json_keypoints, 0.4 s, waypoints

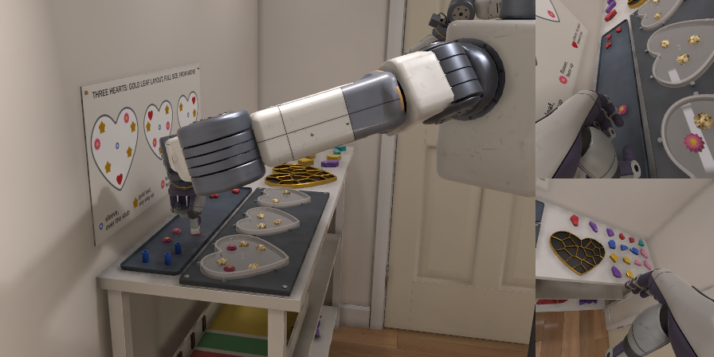R 472 -409 295, 0 0 -100, 100 0 0, 96, tips 15 -12 123, 21 106 124, 4 106 125, -13 107 122, -28 104 102. L 550 312 33, 0 0 -100, -76 65 0, 16, tips 18 -25 106, 17 -69 108, 6 -44 74, -10 -40 66, -21 -39 59. Base. Camera -324 968 456, 68 -68 -27, -70 -71 0
{"right": {"points": [472.1, -409.1, 415.2, 414.3, -409.1, 295.1, 530.3, -409.1, 295.3], "thumb": [14.9, -12.0, 123.1], "index": [21.1, 105.6, 124.2], "middle": [3.9, 106.3, 125.3], "ring": [-12.5, 106.7, 121.6], "little": [-28.1, 104.4, 102.2]}, "left": {"points": [550.2, 312.4, 152.6, 536.2, 323.5, 32.6, 563.6, 300.1, 32.6], "thumb": [17.6, -25.3, 106.5], "index": [17.0, -68.9, 107.8], "middle": [6.1, -43.6, 73.9], "ring": [-9.9, -40.4, 65.8], "little": [-21.1, -39.4, 59.1]}, "base": [0.0, 0.0, 0.000]}

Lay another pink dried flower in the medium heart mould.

{"right": {"points": [472.0, -409.3, 415.3, 414.2, -409.2, 295.2, 530.2, -409.3, 295.4]}, "left": {"points": [620.1, 338.6, 137.6, 606.4, 349.9, 17.5, 634.5, 327.9, 17.6], "thumb": [17.6, -25.2, 106.5], "index": [16.8, -68.9, 107.7], "middle": [6.1, -43.7, 73.7], "ring": [-10.0, -40.4, 66.0], "little": [-21.0, -39.5, 59.5]}, "base": [-0.2, -0.1, 0.000]}
